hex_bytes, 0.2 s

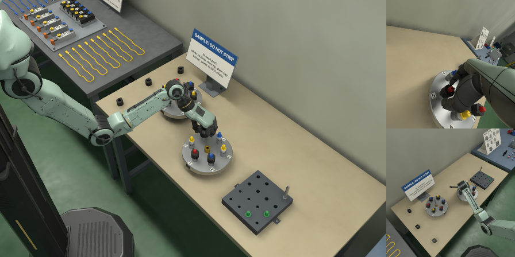R 44 1350 1155, 0 100 0, 93 0 -36, 28, tips 20 24 149, 20 89 150, 8 52 89, -13 48 79. Base. Camera 2328, 0 75 66, 100 0 0

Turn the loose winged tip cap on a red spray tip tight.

800800800800800800C288008008007FF7F3804800800800800800800800800800
